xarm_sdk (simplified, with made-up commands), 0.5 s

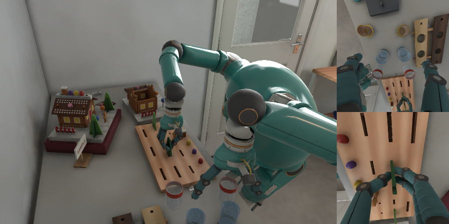R 448 116 48, 6 1 -100, 98 17 6, 1, tips 0 -9 145, 12 9 147, -12 9 146. L 377 492 194, 1 0 -100, 100 -7 1, 126, tips 0 75 145, 12 -74 147, -12 -74 147. Base. Camera 593 865 652, -16 -85 -51, -99 17 3
right.set_servo_cartesian([448.0, 116.5, 47.7, 176.6, 0.1, 99.9])
right.set_gripper_position(7)
right.move_thumb(0.0, -9.2, 145.3)
right.move_index(11.5, 8.6, 146.7)
right.move_middle(-11.5, 9.4, 146.4)
left.set_servo_cartesian([377.0, 491.9, 193.6, 179.5, 0.2, 86.0])
left.set_gripper_position(850)
left.move_thumb(0.0, 75.1, 145.4)
left.move_index(11.5, -74.1, 146.5)
left.move_middle(-11.5, -74.1, 146.5)
base.move(0.0, 0.0, 0.0)

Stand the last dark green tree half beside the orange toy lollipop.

right.set_servo_cartesian([447.3, 56.1, 122.4, 176.7, 0.5, 100.5])
right.set_gripper_position(0)
right.move_thumb(0.0, 1.7, 140.1)
right.move_index(11.5, 0.0, 143.2)
right.move_middle(-11.5, 1.2, 142.9)
left.set_servo_cartesian([377.0, 491.8, 193.6, 179.5, 0.2, 86.0])
base.move(0.0, -0.1, 0.0)
